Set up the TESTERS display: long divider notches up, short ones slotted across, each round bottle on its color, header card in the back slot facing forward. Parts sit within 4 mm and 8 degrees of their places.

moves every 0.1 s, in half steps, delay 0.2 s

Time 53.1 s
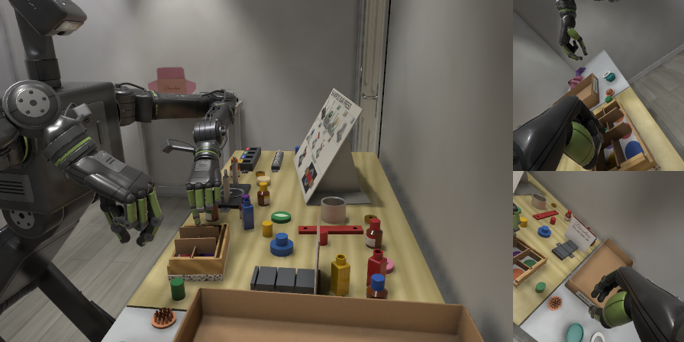C520 R454577382500600500600500498012t515533625i523560625m506560626r490540566l479539560e371549337 L466606451501596472502528596000t521456580i518452625m506457574r490460566l478461560e471561563

L497510504
L499512504i500501500
L499514504
L499518504
L499520504i499499500
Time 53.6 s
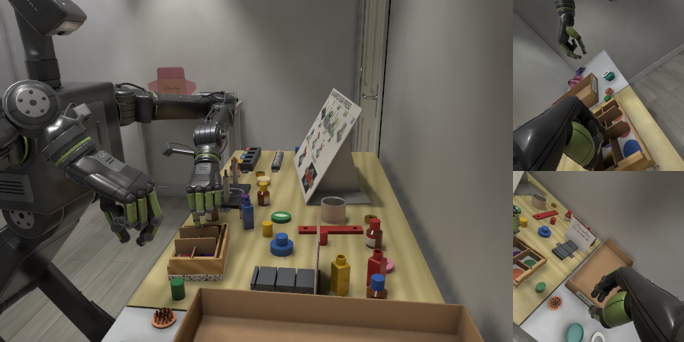C520 R454577382500600500600500498012t515533625i523560625m506560626r490540566l479539560e371549337 L466608451501596471503528596000t521456580i518452625m506457574r490460566l478461560e471562563

L501520504500500500500
L501520504i499498501
L499522504
L500520502i499497501
L500520502i499496501
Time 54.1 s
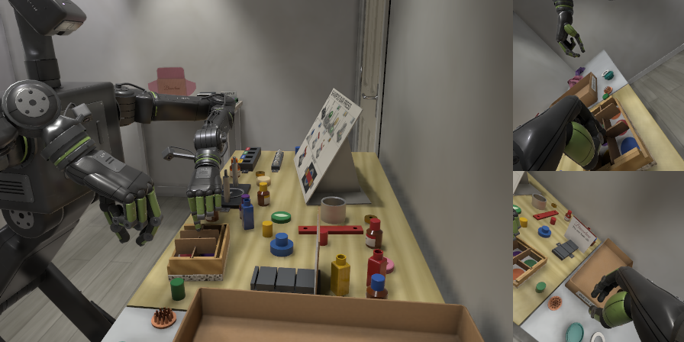C520 R454577382500600500600500498012t515533625i523560625m506560626r490540566l479539560e371549337 L466611451501596471503529596000t521456580i518455624m506457574r490460566l478461560e471564563

hold
Li499497501
Li499495502
Li499496501
Li499498501
